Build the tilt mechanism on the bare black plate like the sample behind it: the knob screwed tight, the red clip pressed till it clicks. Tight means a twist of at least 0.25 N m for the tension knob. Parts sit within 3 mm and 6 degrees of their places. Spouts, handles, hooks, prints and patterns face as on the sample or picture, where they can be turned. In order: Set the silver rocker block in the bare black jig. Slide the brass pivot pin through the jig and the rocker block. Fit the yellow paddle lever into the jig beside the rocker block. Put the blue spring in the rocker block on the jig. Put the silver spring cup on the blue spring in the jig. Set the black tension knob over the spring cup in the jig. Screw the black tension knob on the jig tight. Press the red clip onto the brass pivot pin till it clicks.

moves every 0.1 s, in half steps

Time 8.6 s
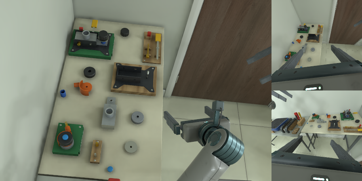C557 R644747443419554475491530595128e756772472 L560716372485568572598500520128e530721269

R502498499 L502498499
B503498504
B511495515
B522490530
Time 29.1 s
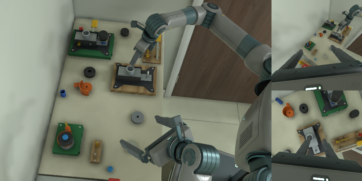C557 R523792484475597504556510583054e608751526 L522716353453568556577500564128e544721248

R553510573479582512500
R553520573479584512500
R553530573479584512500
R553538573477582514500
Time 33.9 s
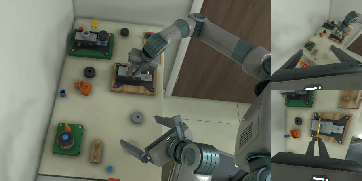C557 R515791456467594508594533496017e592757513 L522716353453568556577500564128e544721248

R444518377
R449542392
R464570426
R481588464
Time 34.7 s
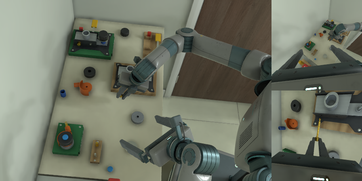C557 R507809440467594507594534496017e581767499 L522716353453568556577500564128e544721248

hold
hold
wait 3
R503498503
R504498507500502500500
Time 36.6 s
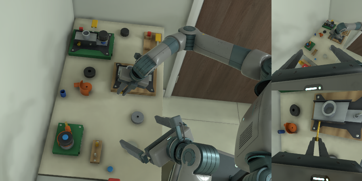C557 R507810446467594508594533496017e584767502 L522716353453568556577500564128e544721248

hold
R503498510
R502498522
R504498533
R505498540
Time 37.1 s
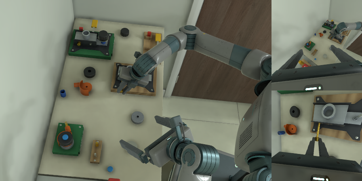C557 R507810448467594508594533495017e586767504 L522716353453568556577500564128e544721248

R505498543
R506498545e521488525
R504498546e523492525
R505496543e522492523
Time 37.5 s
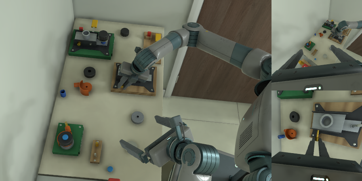C557 R508810455467594508594533496017e589766508 L522716353453568556577500564128e544721248

R505496540e518494519
R504498536
R504498530
R504498523
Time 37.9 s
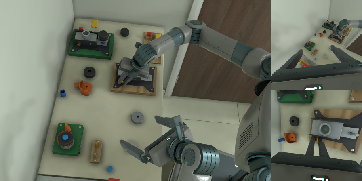C557 R508810462467594508594533496017e593765511 L522716353453568556577500564128e544721248

R503498513
hold
hold
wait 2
R503498500500500500512
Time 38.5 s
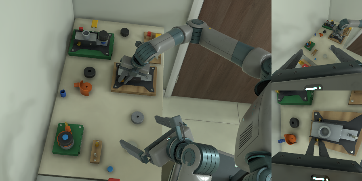C557 R508810463467594508594533496017e594765512 L522716353453568556577500564128e544721248

hold
hold
hold
R502496499
R502482499
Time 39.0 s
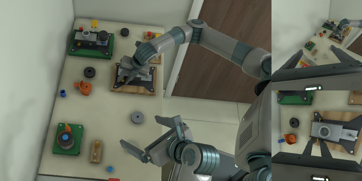C557 R508810463467594508594533496029e594765512 L522716353453568556577500564128e544721248

R502464499
R503432500501498502500
R507410505503490500509
R518410521507470496500
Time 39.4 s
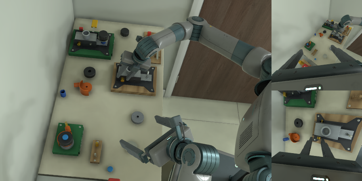C557 R508799463466594508594534499038e592761512 L522716353453568556577500564128e544721248

R530426542512448493500
R540454560517432489500
R545476569518424487500
R546490574518420487500
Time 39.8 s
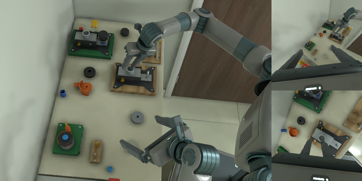C557 R514792472470595504589527536038e598753518 L522716353453568556577500564128e544721248

R546498574518420487500
R546500574519418489500
R546500574519418489500
R547502575519418489500
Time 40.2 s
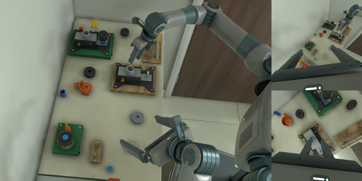C557 R521792485475597502565515575038e607750525 L522716353453568556577500564128e544721248

R547504575518418487500
R546506574517418489500
R546508574515418490500
R546512574514418491500
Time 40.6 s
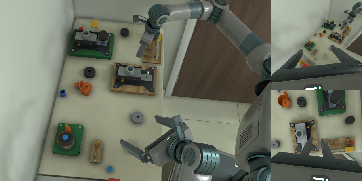C557 R529793497480598501525504597038e616748530 L522716353453568556577500564128e544721248

R546514574511416491500
R547516572511416491500
R546516574509416492500
R546516574509416492500
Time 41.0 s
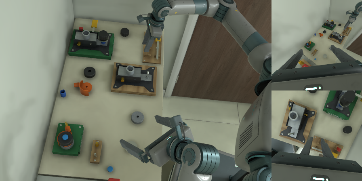C557 R536796509485599498478499598038e625747534 L522716353453568556577500564128e544721248

R546514574508416494500
R546514571508416494500e543490514
R546516574506416495500
R545516572505416496500
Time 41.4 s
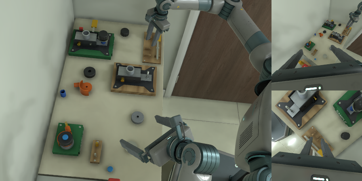C557 R543799521490599496436497577038e632746536 L522716353453568556577500564128e544721248

R546516574502416496500
R546516574502416496500
R545514572502416496500
R544514568502418496500
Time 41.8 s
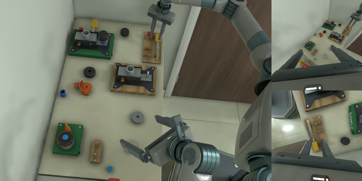C557 R550802533495600493408498539038e638745538 L522716354453568556577500564128e544721248

R541514565502424496500
R534514550502440496500
R524512535503460497500
R514510520502476499500
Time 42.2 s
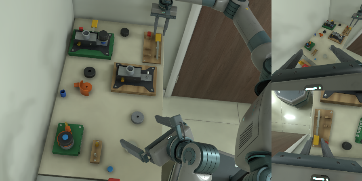C557 R555804541499600493400500508038e640745538 L522716354453568556577500564128e544721248

hold
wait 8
R500498497
hold
hold
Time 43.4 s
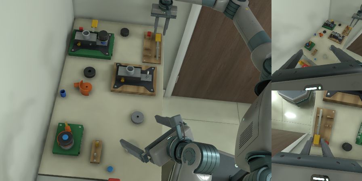C557 R555805542500600493400500505038e640746538 L522716354453568556577500564128e544721248

R500510497
R499526496
R498544494
R499556496
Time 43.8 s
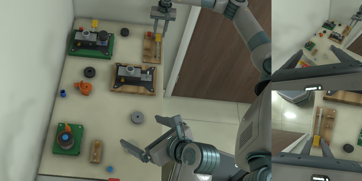C557 R555810541500600493400500505038e640747538 L522716354453568556577500564128e544721248

R499556496
R500550497
R500530497
R502516499
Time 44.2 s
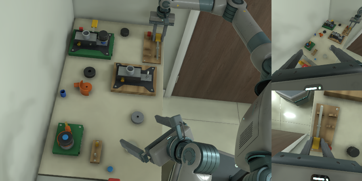C557 R555818541500600493400500505038e640750537 L522716354453568556577500564128e544721248

hold
hold
hold
R502496499501500502462
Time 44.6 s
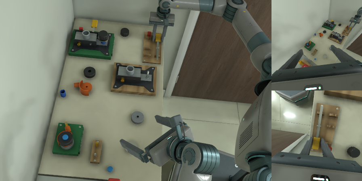C557 R555818541500600493400500505035e640750537 L522716354453568556577500564128e544721248

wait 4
R502498499
hold
hold
R502486499
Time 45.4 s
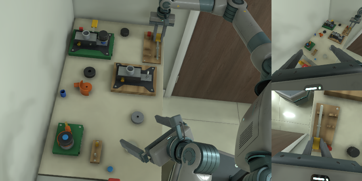C557 R555818541499600493400500505029e640750538 L522716354453568556577500564128e544721248

R502472499
R497446497
R491426492
R471420475
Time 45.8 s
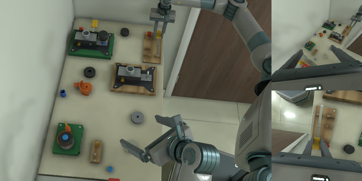C557 R554810541499600493400499505029e640748538 L522716354453568556577500564128e544721248

R446426457e434478487
R420448439e412482479
R407470429e398492471
R400488424
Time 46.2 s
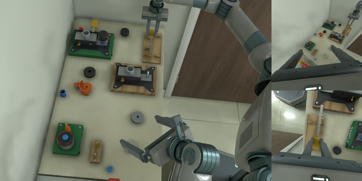C557 R541802531500600493400500505029e628745535 L522716353453568556577500564128e544721248

R402498426
R415518436
R436538452
R462546470
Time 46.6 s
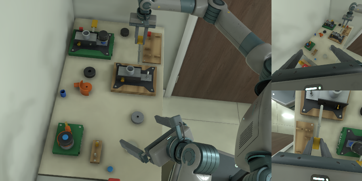C557 R528806522500600493400500505029e614747529 L522716353453568556577500564128e544720248

R482540484
R495524491
R499512493
R502504493
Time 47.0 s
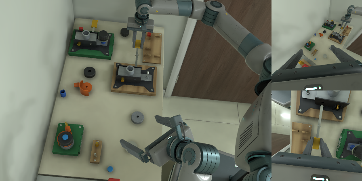C557 R526810520499600493400500505029e612749528 L522716353453568556577500564128e544720248

hold
hold
R502498499
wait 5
R502498496
R502498493499502498500
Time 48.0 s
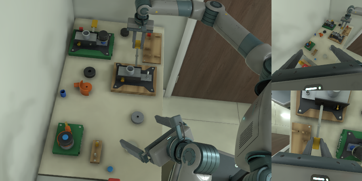C557 R526810519499600493400500505029e612750528 L522716353453568556577500564128e544720248

R501498489
R501498486
R500498484500500500500
R500498484
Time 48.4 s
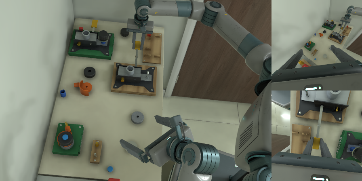C557 R526811518500600493400500506029e611750527 L522716353453568556577500564128e544720248

R500498484
R501498486
R503498487
hold
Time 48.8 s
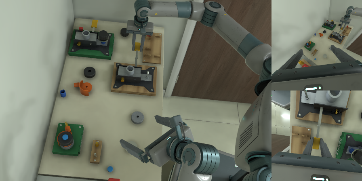C557 R526811515500600493400500505029e611750527 L522716353453568556577500564128e544720248

hold
R502496499
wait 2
R500498487
R499498474
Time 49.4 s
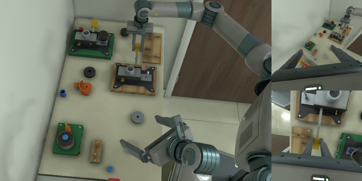C557 R526811514500600493400500505029e611750527 L522716353453568556577500564128e544720248

R499498462
R501498455
R500498450
R500498450
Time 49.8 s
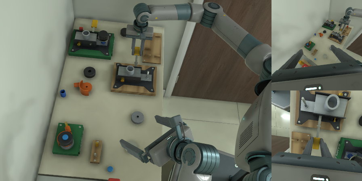C557 R525811507500600493400500505029e610751526 L522716353453568556577500564128e544720248

R499496452
R500496453
R499498462
R501498470
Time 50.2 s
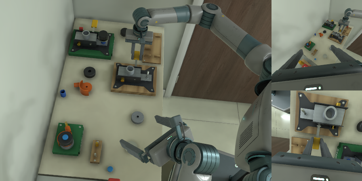C557 R525811500500600493400500505029e608751525 L522716353453568556577500564128e544720248

R502498483
hold
hold
hold
hold
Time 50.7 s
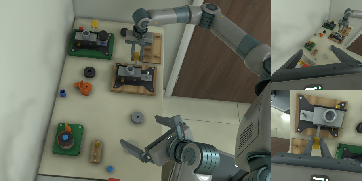C557 R525811499500600493400500505029e607752525 L522716354453568556577500564128e544720248

R502498499500500500513
hold
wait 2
R503496500
R501482502
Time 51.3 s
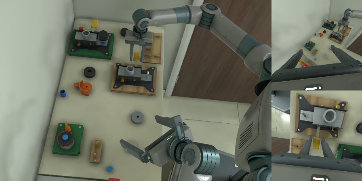C557 R525811498500600493400500505042e607752525 L522716353453568556577500564128e544720248

R500464500500502500506
R484436493500508503500
R465418480501518507500
R435418460500534513500
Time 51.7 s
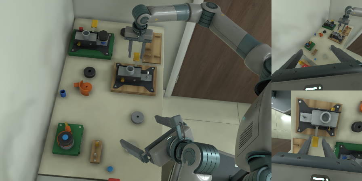C557 R523803498498600493400499509048e605748524 L522716353453568556577500564128e544720248

R409432443500548518500
R390456430497558521500
R379474424494562524500
R377490421492564525500
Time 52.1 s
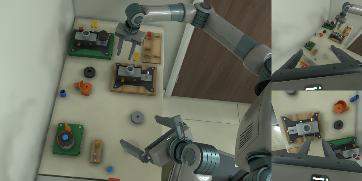C557 R506794488486599494408489538048e595746517 L522716353453568556577500564128e544720248

R374498420489564525500
R374506420486564527500
R374512420483562527500
R377518421479562528500
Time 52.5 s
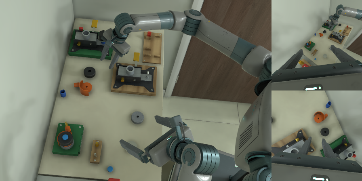C557 R485795475471596495430482569048e583748507 L522716353453568556577500564128e544720248

R377520421476560528500
R378522422476560528500
R378522422476558528500
R378524425476558528500
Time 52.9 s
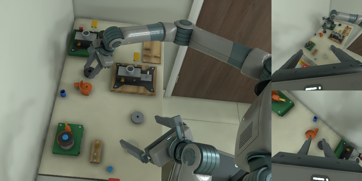C557 R465798462457590496459485590048e573753494 L522716353453568556577500564128e544720248

R378522425475558529500
R383522428476556528500
R392522433476552525500
R416520450483542520500
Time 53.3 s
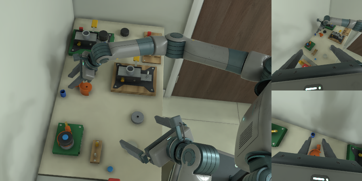C557 R445802450444583499491495599048e564756476 L522716353453568556577500564128e544720248

R446518467489528515500
R472514485495516509500
R488508495
hold
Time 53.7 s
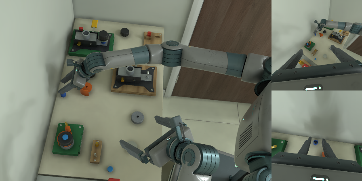C557 R438805446439579503504500600048e561757468 L522716353453568556577500564128e544720248

hold
hold
hold
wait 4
R505498503
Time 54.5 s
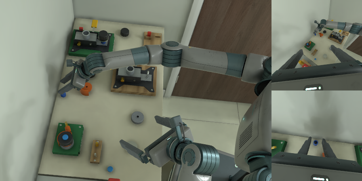C557 R437805445439579503504500600048e561757467 L522716353453568556577500564128e544720248

hold
hold
hold
R503512500
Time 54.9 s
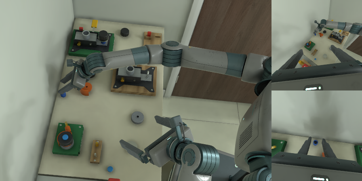C557 R438805446439579503504500600048e561758468 L522716353453568556577500564128e544720248

R501526502
R500546500
R502556499
R503556500
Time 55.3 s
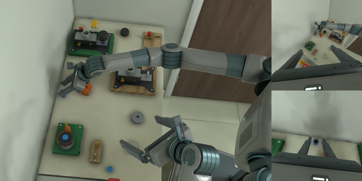C557 R437812446439579503504500600048e561760466 L522716353453568556577500564128e544720248

R503546500
R504530502
hold
hold
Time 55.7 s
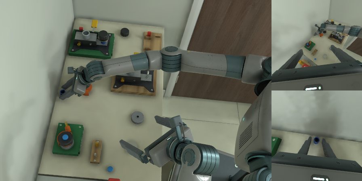C557 R437818445439579503504500600048e562763465 L522716353453568556577500564128e544720248

hold
R504498502498502501460
R503498500498500501460
R503498500500500500466
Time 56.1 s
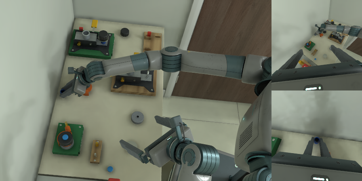C557 R438818446438579503505500600025e562764465 L522716353453568556577500564128e544720248

R503498500500500500500
hold
hold
R503482500
